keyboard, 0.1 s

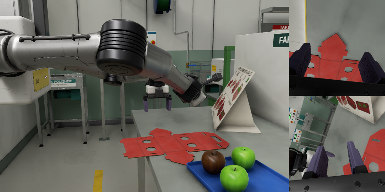R 192 168 943, 33 27 91, 56 72 -42, 40. L 55 258 1103, 0 100 0, 98 0 19, 94. Base. Camera 1209, 0 18 98, 100 2 0

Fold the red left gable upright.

R> d9 r1 w4 i1 q2 l3
